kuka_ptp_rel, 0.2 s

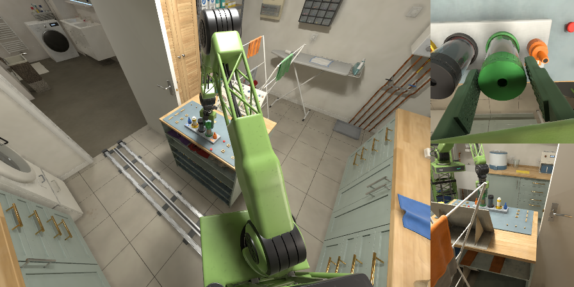R joints -9 52 104 0 24 -137, 852 119 969, 0 0 -100, -57 -82 0, 57. Torso joints 842. Base. Head -8 50. Camera 16 184 1759, 64 -9 -77, -14 -99 0

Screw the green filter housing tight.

PTP_REL {A1 0.00, A2 -0.02, A3 0.03, A4 -0.03, A5 -0.02, A6 -0.07}
GRIP(17.2)
